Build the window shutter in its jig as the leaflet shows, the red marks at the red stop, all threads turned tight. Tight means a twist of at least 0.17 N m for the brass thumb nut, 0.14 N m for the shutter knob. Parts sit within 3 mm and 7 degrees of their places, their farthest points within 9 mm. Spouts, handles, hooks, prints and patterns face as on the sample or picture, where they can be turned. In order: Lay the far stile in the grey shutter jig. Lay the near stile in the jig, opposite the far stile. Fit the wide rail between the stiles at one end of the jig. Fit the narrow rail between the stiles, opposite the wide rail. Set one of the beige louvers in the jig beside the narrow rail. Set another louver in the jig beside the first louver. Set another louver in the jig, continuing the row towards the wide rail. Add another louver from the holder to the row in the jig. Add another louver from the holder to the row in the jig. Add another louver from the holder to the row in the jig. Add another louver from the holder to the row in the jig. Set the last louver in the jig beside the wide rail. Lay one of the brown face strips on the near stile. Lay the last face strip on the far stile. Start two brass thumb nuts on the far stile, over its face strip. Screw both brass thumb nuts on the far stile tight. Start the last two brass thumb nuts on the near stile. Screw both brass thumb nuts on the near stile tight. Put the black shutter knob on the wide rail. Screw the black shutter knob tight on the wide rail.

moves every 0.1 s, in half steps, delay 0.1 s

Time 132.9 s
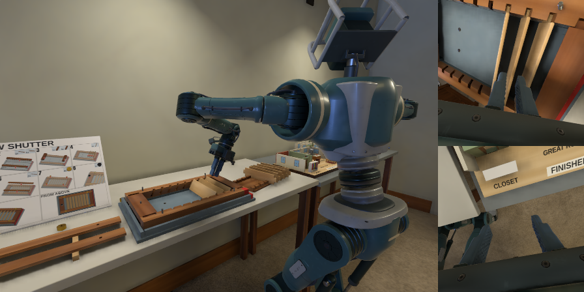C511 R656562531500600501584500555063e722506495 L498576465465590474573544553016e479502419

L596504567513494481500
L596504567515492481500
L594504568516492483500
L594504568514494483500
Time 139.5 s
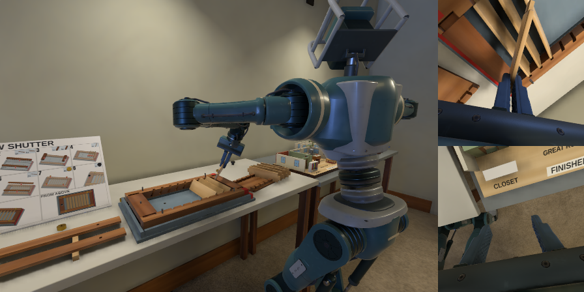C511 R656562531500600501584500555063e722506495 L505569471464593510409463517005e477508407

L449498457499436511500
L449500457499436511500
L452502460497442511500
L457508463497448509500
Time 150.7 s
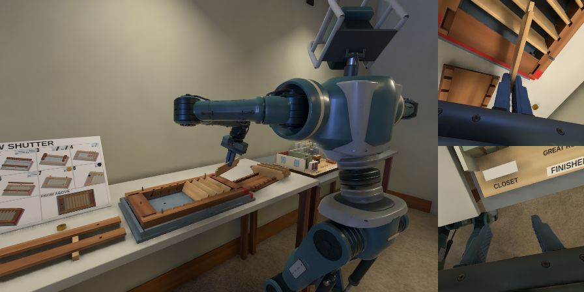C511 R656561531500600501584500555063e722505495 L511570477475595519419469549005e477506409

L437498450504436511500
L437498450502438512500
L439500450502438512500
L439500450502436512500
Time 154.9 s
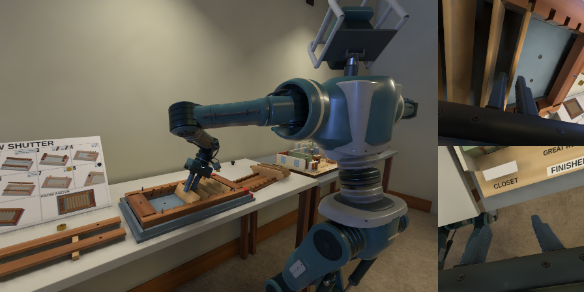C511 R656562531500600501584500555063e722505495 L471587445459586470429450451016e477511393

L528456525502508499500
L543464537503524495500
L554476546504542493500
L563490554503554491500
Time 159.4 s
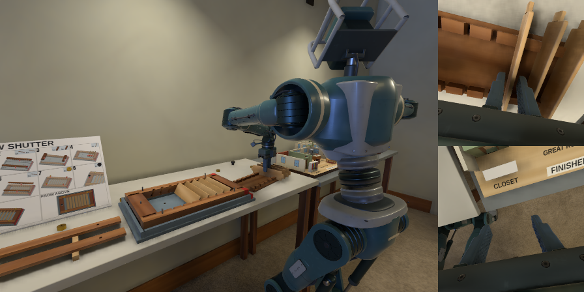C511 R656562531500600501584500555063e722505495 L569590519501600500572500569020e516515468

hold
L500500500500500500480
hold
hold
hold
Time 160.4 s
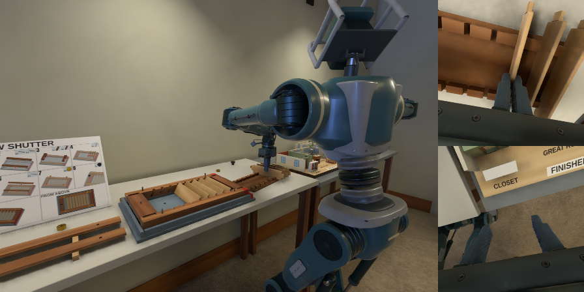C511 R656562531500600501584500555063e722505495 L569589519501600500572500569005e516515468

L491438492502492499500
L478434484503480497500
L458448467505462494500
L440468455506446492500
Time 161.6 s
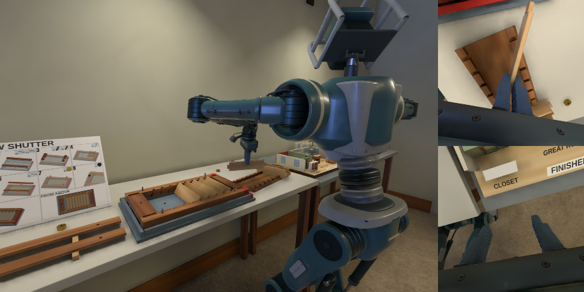C511 R656562531500600501584500555063e722506495 L535573495498598518476482595005e484505435

L422498444510432505500
L422496444510432505500
L422496444508432506500
L422496444507434508500e488496435
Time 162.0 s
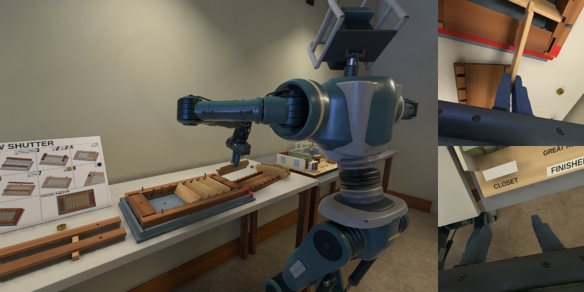C511 R656562531500600501584500555063e722506495 L519572483484596522434473571005e478506417

L422496442507434510500e493496437
L421496440507434510500e495496437
L423496440505434511500
L422496438504432511500
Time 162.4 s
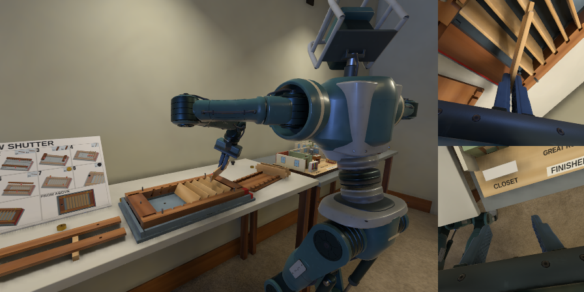C511 R656562531500600501584500555063e722506495 L502572470468594515411465531005e477505403

L425498439502434512500
L424496437500434513500
L424496435499432511500
L429496438499436511500
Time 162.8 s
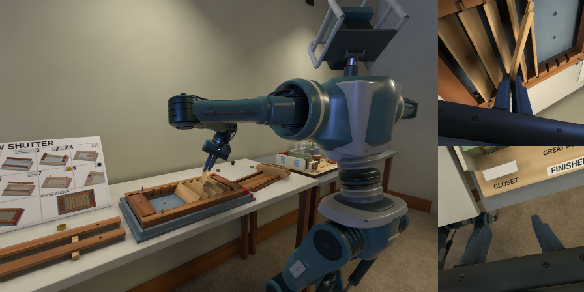C511 R656562531500600501584500555063e722505495 L486571457457590497411457486005e477506393

L432500441497440511500
L439510450497452509500
L448528459497468505500
L463536474499484502500
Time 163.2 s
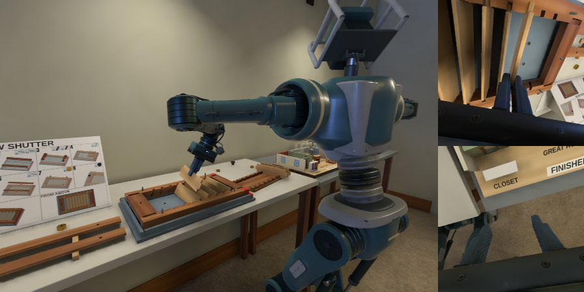C511 R656562531500600501584500555063e722505495 L472572445456587478426451453005e478507387

L479532486499494502500
L490520495
hold
L500502500
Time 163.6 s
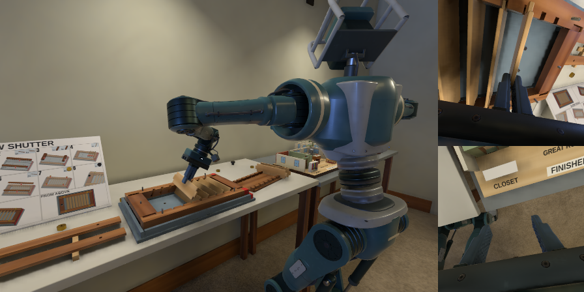C511 R656562531500600501584500555063e722505495 L468578443456586476429450450005e479508385

hold
hold
L495510497
L491520492
L486526490
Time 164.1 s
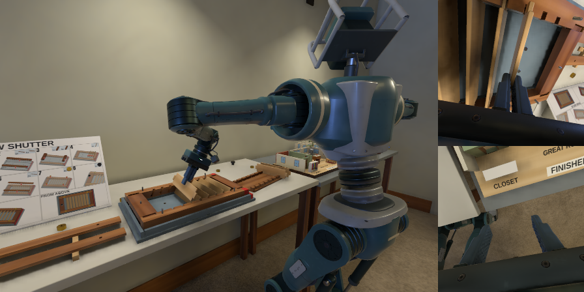C511 R656562531500600501584500555063e722505495 L467579442456586476429450450005e479508385

L486528490502502499500
L487530491
L487526491
L494516494501500502500
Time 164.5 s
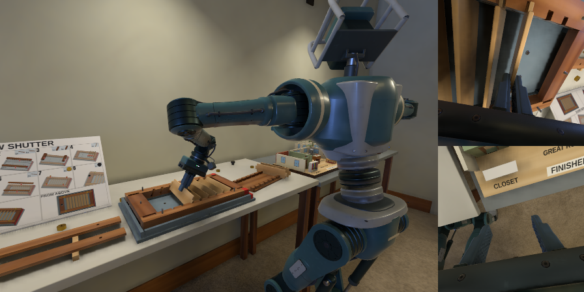C511 R656562531500600501584500555063e722505495 L464586440456587477429451451005e479509384

L500506494500500500500
L501504498498498499500
L499506496494496495500
L497508497492496494500
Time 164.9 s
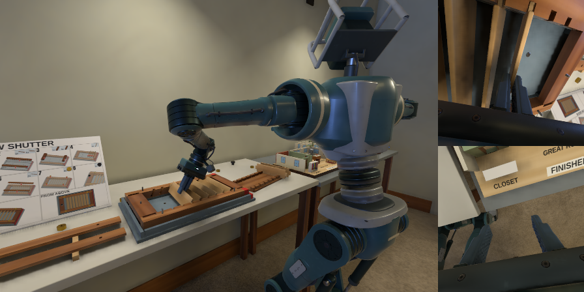C511 R656562531500600501584500555063e722505495 L464587439457587475429450450005e479509384

L495508497493496496500
L495508497495496497500
L496508499
hold
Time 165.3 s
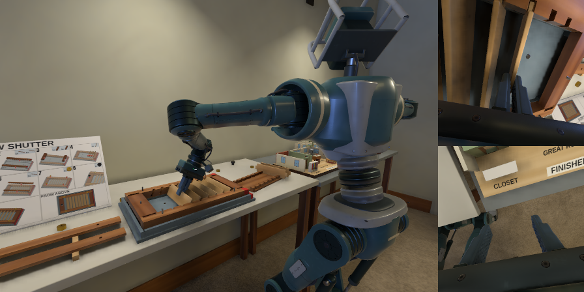C511 R656562531500600501584500555063e722505495 L463589439460587471429450450005e479510386

L498502501
hold
hold
L498502501500500500511
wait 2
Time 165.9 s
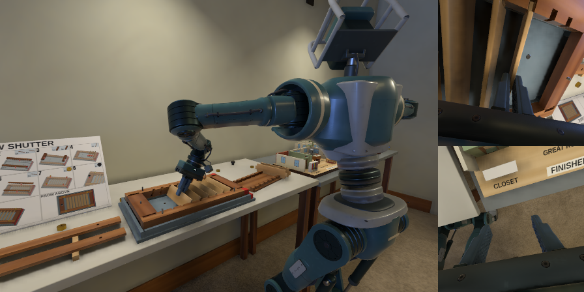C511 R656562531500600501584500555063e722505495 L463589439460587471429450450011e478510387

hold
L505492503e499492502
L510480505
L516466512
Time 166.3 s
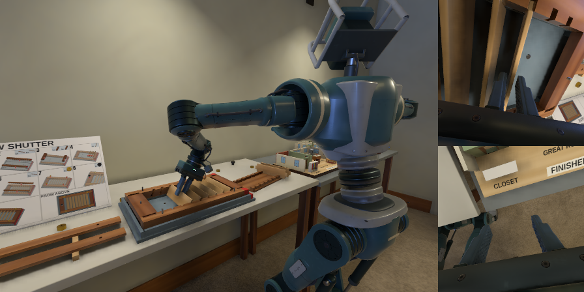C511 R656562531500600501584500555063e722505495 L463589439460587471429450450016e478510387

L524456516500502500500
L539458526501516498500
L560470538503534495500
L575484546504550493500
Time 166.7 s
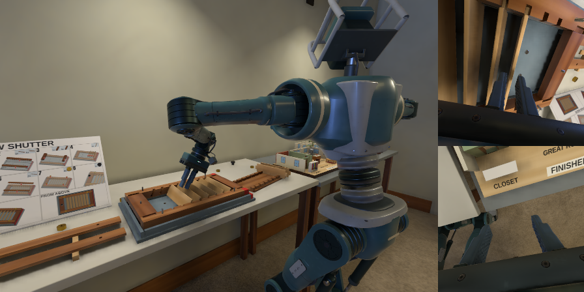C511 R656562531500600501584500555063e722505495 L468581443459587473426451453016e478508387

L581494553503558491500
L586500555503564489500
L588502557500566487500e495498537
L586500555500564487500e496494543
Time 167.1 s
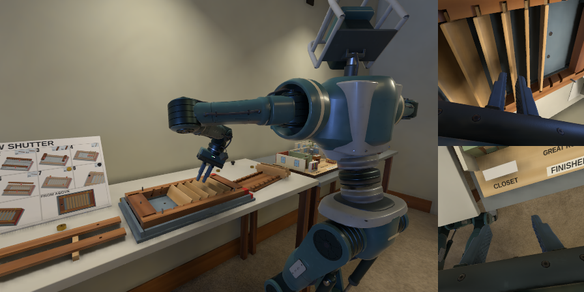C511 R656562531500600501584500555063e722505495 L485579454458590493411457486016e478508392

L587498559500564487500
L585500560498564488500
L585500558496564489500
L585500560495564489500
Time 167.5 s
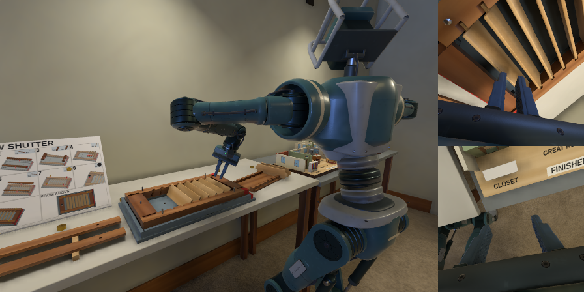C511 R656562531500600501584500555063e722505495 L503579466467594510411465530016e477508402

L585500560495562489500e507494571
L583500560493562492500
L583498560493564492500
L583498560491564492500
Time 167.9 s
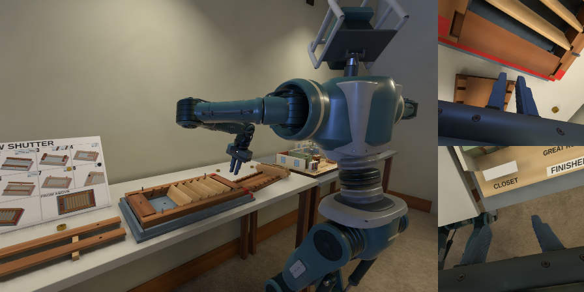C511 R656562531500600501584500555063e722506495 L521579479481596518432473568016e479507418

L582498563490564495500
L580498563491564497500
L580498563491566497500e545492587
L578498564491564497500
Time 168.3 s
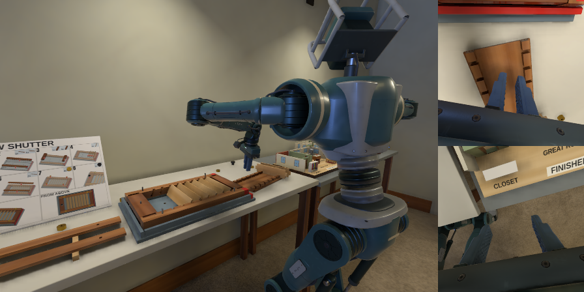C511 R656562531500600501584500555063e722506495 L541578493495598517476482595016e487507440

L577498566489564497500
L577500566489564499500
L575498567490564503500
L570498566490564503500
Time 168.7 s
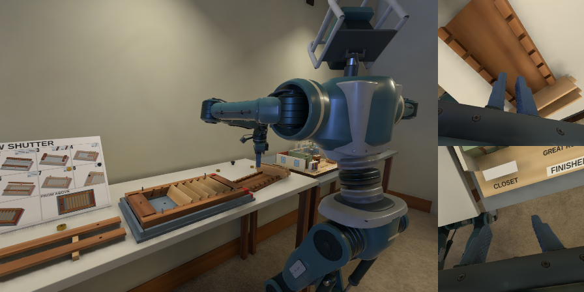C511 R656562531500600501584500555063e722505495 L557578508503600509522491597016e501507458

L568498565491562505500
L560500561493556504500
L549498550495546504500
L535498539497534503500
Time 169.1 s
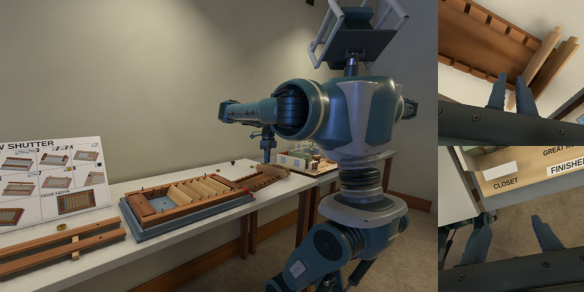C511 R656562531500600501584500555063e722505495 L569578520502600502557497582016e514508468

L523498528499524502500
L513500515499514502500
L506500506
hold
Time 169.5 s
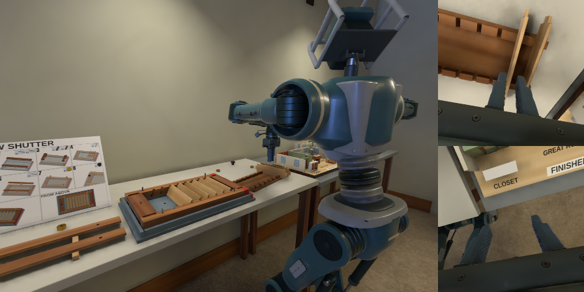C511 R656562531500600501584500555063e722505495 L575578526500600499572500570016e523509473

L500500500
hold
L500506500500500500504
L500516500
L500528500
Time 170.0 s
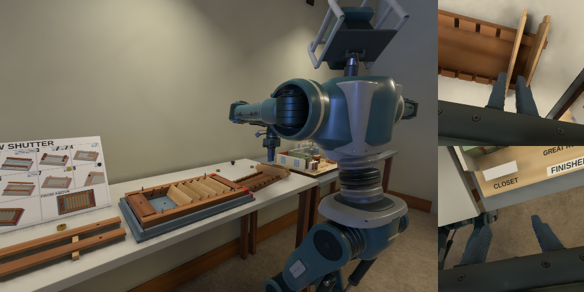C511 R656562531500600501584500555063e722505495 L575578526500600499572500569019e524509473

L500536500
L500538500
L498534501502500499500
L500530500
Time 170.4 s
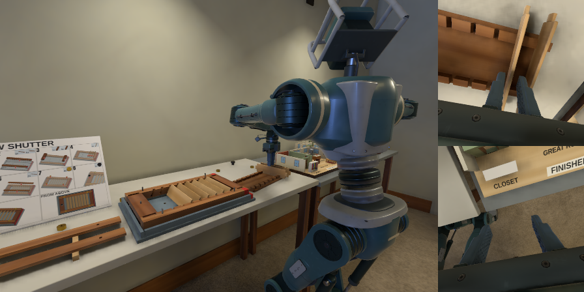C511 R656562531500600501584500555063e722505495 L575586526500600499572500569020e525514473

L500524500
L500516500
hold
hold
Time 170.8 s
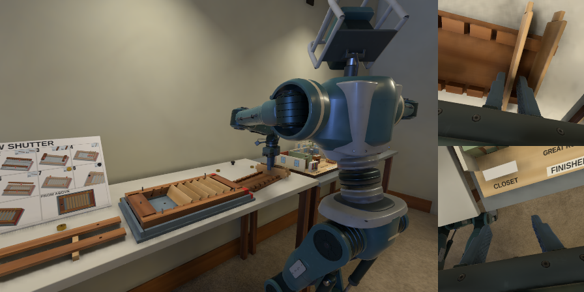C511 R656562531500600501584500555063e722505495 L575590526500600500572500569020e525515473

L500500500
hold
L500500500500500500480
hold
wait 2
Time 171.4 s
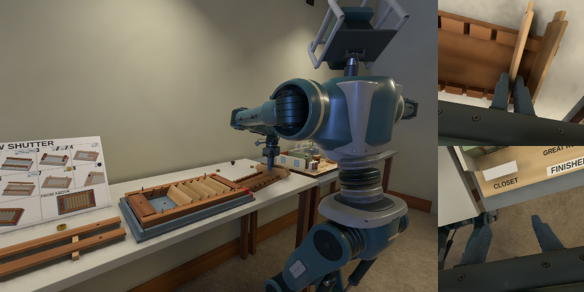C511 R656562531500600501584500555063e722505495 L575590526500600500572500569006e525516473

hold
hold
L500492500
L500478500
L496458499500498500500
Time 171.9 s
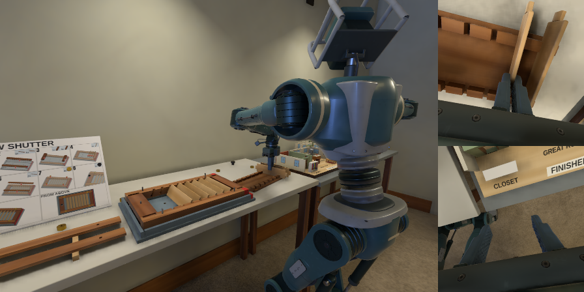C511 R656562531500600501584500555063e722505495 L575590526500600500572500569005e525515473

L490438495500494500500
L473434485503480497500
L450448473505462494500
L428470463506448492500
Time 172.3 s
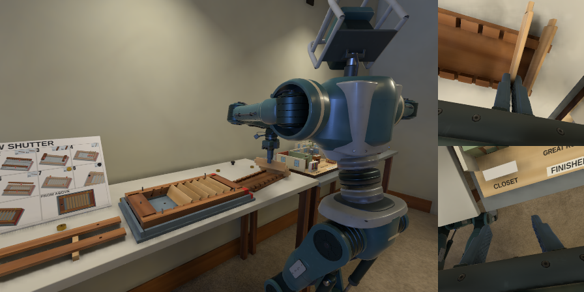C511 R656562531500600501584500555063e722505495 L573578525501600501567499574005e520509471

L416486457508440493500
L410496452509436495500
L410498450509432495500
L410496450510432497500e426490422
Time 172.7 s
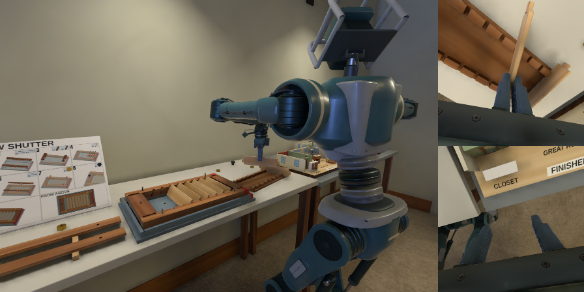C511 R656562531500600501584500555063e722505495 L556574516504600509531491595005e501506458

L411496448510434499500e435484417
L410498444510434499500
L409498442511432501500
L411496441511432503500
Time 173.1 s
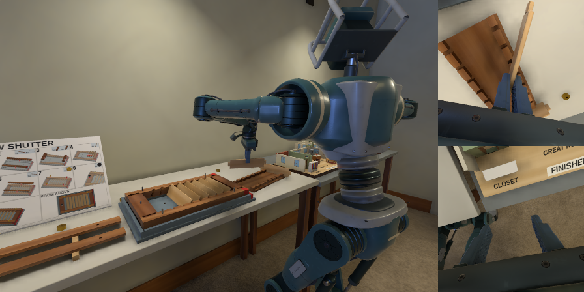C511 R656562531500600501584500555063e722506495 L534573503498598518476482596005e485504436

L410496440510432505500
L409496436510432505500
L411498433508434506500
L412498431509434508500
